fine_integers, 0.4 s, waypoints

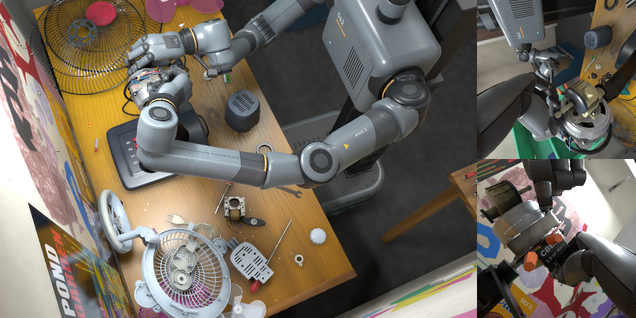R 678 -88 394, 84 -8 -54, 54 18 82, 0, tips 15 43 123, 24 48 124, 6 48 121, -14 43 56. L 625 -4 441, 30 -84 -46, 95 23 21, 0, tips 17 -36 108, 25 -55 110, 6 -44 75, -13 -40 67. Base. Camera 675 587 1384, -16 -35 -93, -94 33 4
67789,-8767,39419,14651,16811,7134,0,1496,4276,12256,2357,4818,12408,560,4751,12125,-1360,4325,5618,62478,-377,44061,14084,15642,-6063,0,1703,-3566,10762,2468,-5543,10951,560,-4354,7501,-1311,-4039,6679,0,0,0

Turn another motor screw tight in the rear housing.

67565,-8730,39423,14584,16837,7128,15,2001,6909,11035,2163,2437,11085,560,4061,11571,-1338,4264,5654,62375,-554,44063,14087,15578,-6145,0,1937,-4691,10086,2343,-4269,10121,560,-4354,7201,-1312,-4039,6379,0,3,0
